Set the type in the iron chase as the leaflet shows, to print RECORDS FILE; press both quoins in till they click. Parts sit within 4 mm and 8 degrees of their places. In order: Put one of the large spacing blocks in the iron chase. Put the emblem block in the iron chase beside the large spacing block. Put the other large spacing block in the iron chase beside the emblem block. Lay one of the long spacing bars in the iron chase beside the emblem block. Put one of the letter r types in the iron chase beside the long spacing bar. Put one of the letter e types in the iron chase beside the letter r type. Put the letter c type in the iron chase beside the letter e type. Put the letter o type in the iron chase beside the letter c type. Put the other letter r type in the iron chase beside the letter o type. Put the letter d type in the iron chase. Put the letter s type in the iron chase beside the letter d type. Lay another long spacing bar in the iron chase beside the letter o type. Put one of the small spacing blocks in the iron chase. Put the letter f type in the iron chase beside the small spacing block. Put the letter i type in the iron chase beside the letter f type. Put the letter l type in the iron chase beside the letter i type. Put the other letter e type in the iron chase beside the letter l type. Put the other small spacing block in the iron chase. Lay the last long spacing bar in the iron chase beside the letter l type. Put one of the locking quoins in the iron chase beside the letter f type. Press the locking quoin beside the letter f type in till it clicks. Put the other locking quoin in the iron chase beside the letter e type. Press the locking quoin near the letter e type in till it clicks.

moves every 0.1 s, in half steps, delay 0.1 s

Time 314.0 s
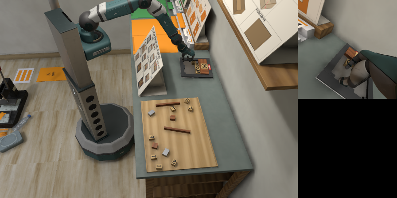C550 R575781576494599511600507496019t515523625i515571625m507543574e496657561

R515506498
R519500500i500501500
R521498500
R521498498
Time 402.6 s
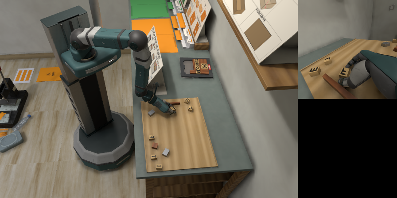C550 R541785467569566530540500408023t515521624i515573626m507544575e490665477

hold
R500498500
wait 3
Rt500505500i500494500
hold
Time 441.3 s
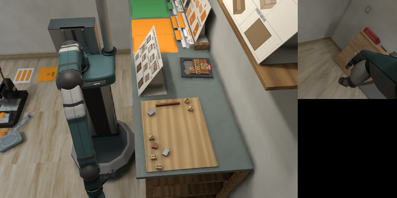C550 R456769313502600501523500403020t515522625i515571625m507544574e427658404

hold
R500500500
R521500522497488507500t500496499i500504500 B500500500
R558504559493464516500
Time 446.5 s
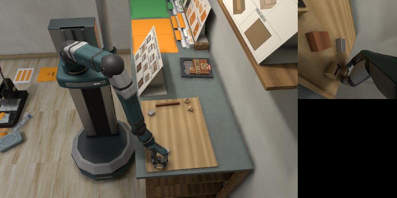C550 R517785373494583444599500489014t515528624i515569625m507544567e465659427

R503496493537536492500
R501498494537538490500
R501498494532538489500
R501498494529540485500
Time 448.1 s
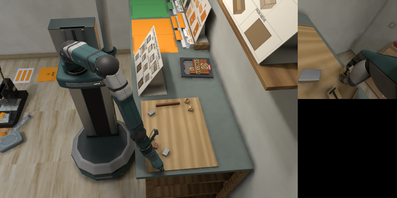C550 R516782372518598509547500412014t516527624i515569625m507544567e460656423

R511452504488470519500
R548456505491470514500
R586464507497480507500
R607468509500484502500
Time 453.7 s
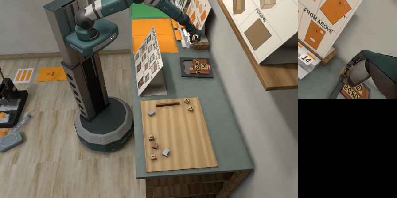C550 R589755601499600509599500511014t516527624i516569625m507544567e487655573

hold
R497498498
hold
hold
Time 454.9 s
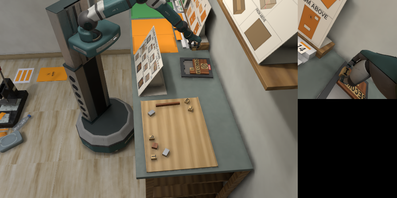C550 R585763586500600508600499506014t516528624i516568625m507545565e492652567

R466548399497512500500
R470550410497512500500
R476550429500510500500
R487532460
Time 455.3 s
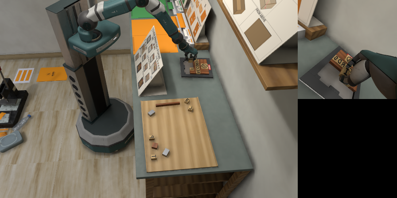C550 R578774567501600506600499497013t516528624i516568625m507545563e493653558

R496512485
R499500494500500500500
hold
hold
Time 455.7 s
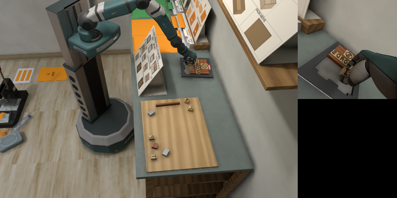C550 R577777563501600506600499495013t516528624i516568625m507545563e494655556

hold
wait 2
R502512501
R502524501
R499530502
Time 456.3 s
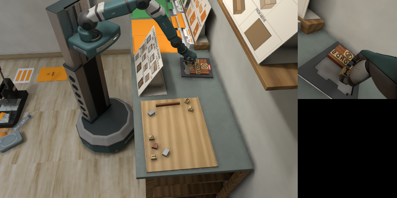C550 R578778563501600506600499495013t516528624i516568625m507545563e494656556

R500528500
R500520497
R498512496
R498506496
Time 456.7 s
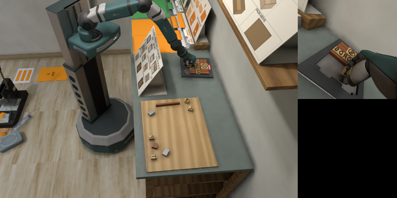C550 R578783563501600506600499495013t516528624i516568625m507545563e496660556

R501502496499500502500
hold
hold
R498500499
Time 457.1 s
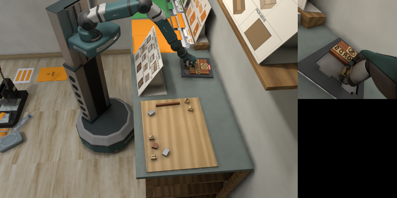C550 R578784563500600506600500496013t516528624i516568625m507545563e496661555

hold
Rt500507499i500493498
Rt500502500i500498500
Rt500499500i500501500
Rt500497500i500503500
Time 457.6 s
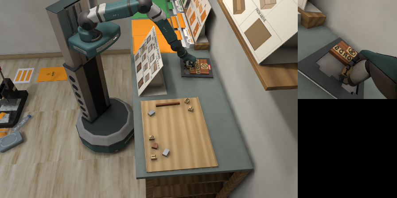C550 R577784563501600506600500496015t516527625i515568626m507545563e496661555

Rt500497500i500503500
hold
Rt500497500
hold
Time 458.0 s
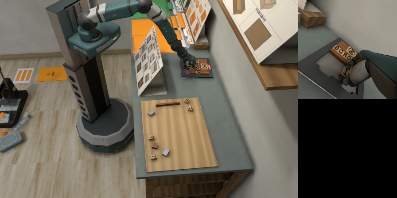C550 R578784562501600506600500495018t516525624i515572626m507545563e496661555

Rt500497500
Rt500496500
hold
Rt500496500
R497498500
R497496500t500496501
R498496499
R498490499t499496501
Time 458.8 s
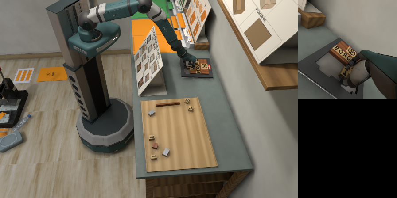C550 R577784563501600506600500496019t516524624i515572626m507545563e496660555

R498482499
R500478500m500499502
R499478502499498502500t500501500m500499506
R489484502499498504500
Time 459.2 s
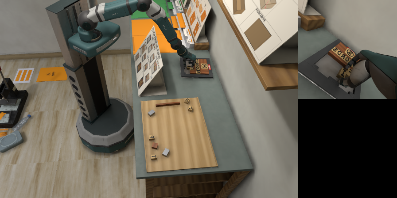C550 R577780562500600506600500496022t515521625i515572626m507544564e495658555

R476488502500500510500m500500506
R457492500500500523500m499500505
R449492502499500532500m499500504
R456502502499500524500
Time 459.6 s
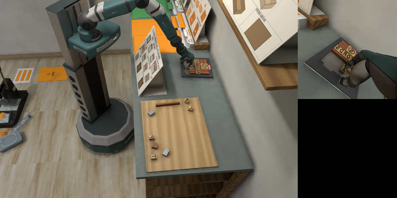C550 R570778563489599505599511496021t516522625i515572626m506543572e494653556

R473512502m500500502
R487520500i500499500
R497524500
R513516500
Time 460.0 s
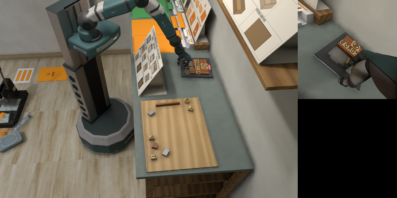C550 R565781563481598505598519496020t516522625i515572626m506543574e493652556

R524504498
R528498499
R526500499
R516500499
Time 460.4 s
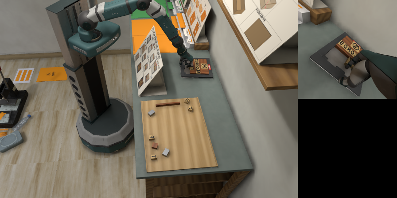C550 R569782563481598505598519496020t516522625i515571626m506543574e495656556

hold
Ri499502500
Ri499503500
hold
R501500498
R501498498i499504500
R497494500
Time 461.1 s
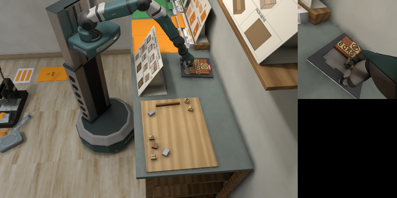C550 R571782563481598505598519496019t516522625i515569625m506543574e495658556

R497482498
R502462494500500497500i500502500
R517448478498498486500i500499500
R537446450496498469500
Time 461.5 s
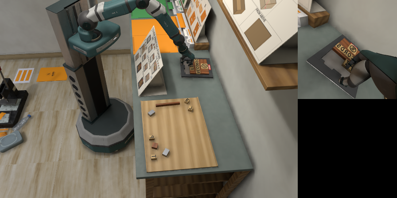C550 R571776562484599504599516496021t516522625i515573625m506543574e494654555

R538460449496500469500i500498500
R520482473498500483500
hold
hold
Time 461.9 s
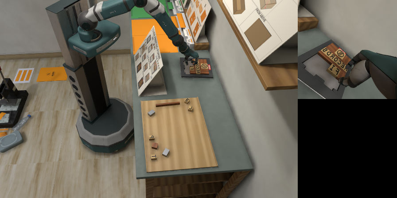C550 R578769554500600501600500496020t516522625i515572625m506543574e492649552

R498500499
hold
hold
R516476532500494500500
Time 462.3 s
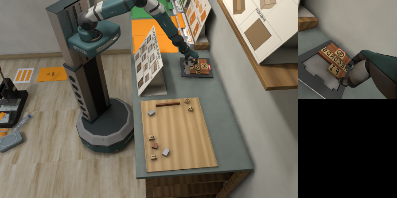C550 R578769554500600501600500496020t516522625i515572625m506543574e492649551

R533452562500490500500
R539442574500488500500
R539442574500488500500
R539442574500488500500
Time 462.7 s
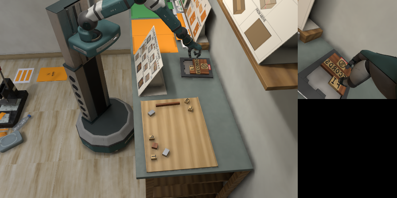C550 R584760566500600501600500504020t516522625i515572625m506543574e491648556

R539442574500488500500
R539442577500490500500
R536446572500490500500
R522466544
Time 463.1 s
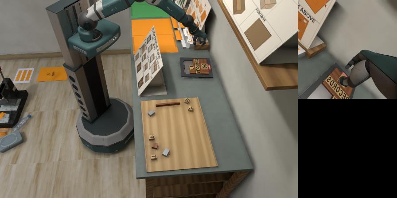C550 R593747582500600501599500512020t516522625i515572625m506543574e491648563

hold
hold
R499500502
hold
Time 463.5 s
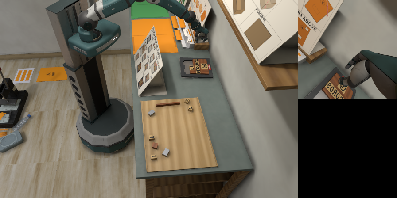C550 R595744586500600501599500514020t516522625i515572625m506543574e491649565

R500500500500500500500
B497500498
B488500493
B476500488
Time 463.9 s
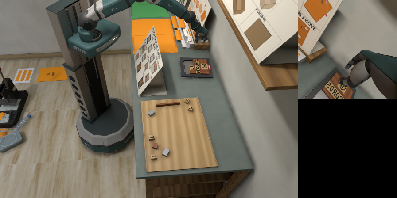C550 R595745584500600501599500513020t516522625i515572625m506543574e490649565

B463500485
R495496504 B453500482
B445500476
B439500471
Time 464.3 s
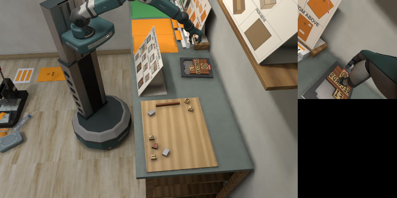C550 R582744581500600501600500506020t516522625i515572625m506543574e479649568

R499500497 B436501468
B437501466
B440500468
B446500471
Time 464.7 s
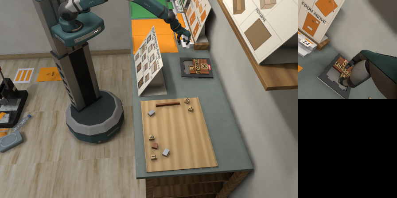C550 R562744579500600501600500495020t516522625i515572625m506543574e458649577

B454500473
B465500478
B477499486
R503502499 B491499494
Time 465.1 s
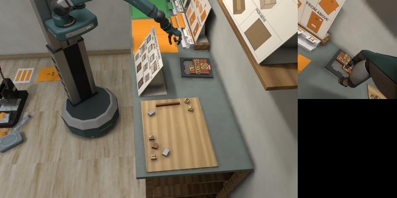C550 R548744579500600501599500488020t516522625i515572625m506543574e443649585

B504499497
B516499497
B528499498
B539499499
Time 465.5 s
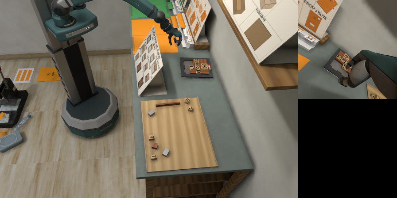C550 R550744576500600501599500488020t516522625i515572625m506543574e443649584

B548499500
B556499501
B561499502
R500500500 B565499502
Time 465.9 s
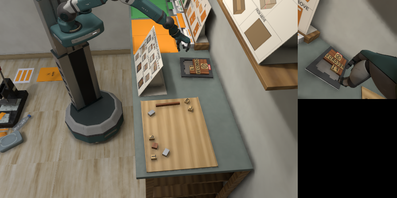C550 R564744558500600501599500488020t516522625i515572625m506543574e456649568

B565499502
B564499502
B560500502
B555500503
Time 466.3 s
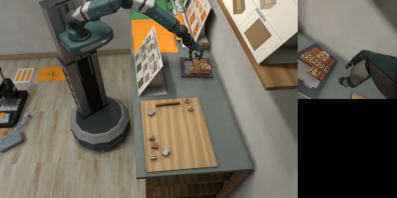C550 R582744537500600501599500487020t516522625i515572625m506543574e474649547

B547500502
B537500501
B526500501
B514500501
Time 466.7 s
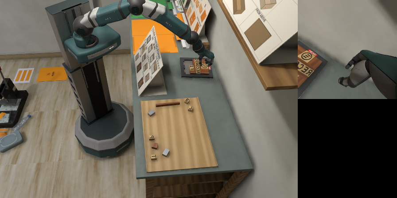C550 R594745523500600502599500488020t516522625i515572625m506543574e487649531

hold
hold
hold
hold
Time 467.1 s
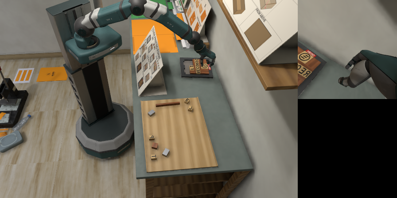C550 R595744523500600501599500488020t516522625i515572625m506543574e489649529

hold
hold
hold
hold
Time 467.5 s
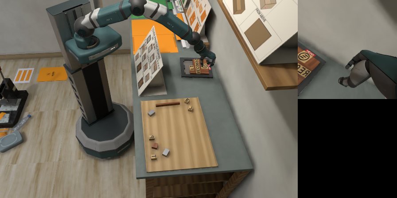C550 R595744522500600501599500488020t516522625i515572625m506543574e489649529

hold
hold
R481520462498504499500t499499500i500501500
R462542422497508501500
R454552406497512501500
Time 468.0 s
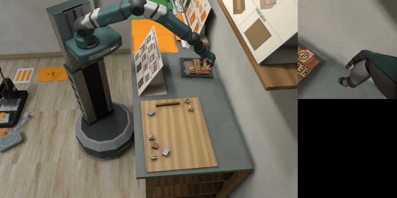C550 R594746519500600501599500487020t516522625i515572625m506543574e489648527

R454552406497512501500
R455550408496512500500
R454550406496512500500
R455552404496512500500
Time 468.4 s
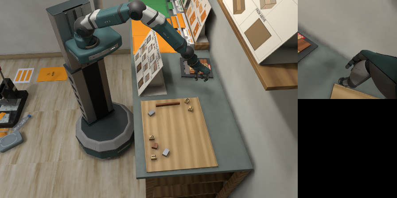C550 R584757500500600499598500478022t515521625i515573625m506543574e488650519

R455552404496512500500
R454550406497512501500
R455550408497512503500
R465554427497508501500
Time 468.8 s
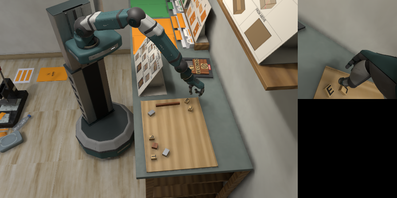C550 R575768480499600497595500470022t515521625i515573625m506543574e487654509

R476552452498506499500
R488532476
hold
R497500497
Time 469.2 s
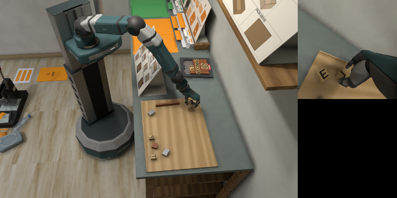C550 R569778469498600495594500465022t515521625i515573625m506543574e487661503

hold
hold
R500500500
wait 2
R500512500
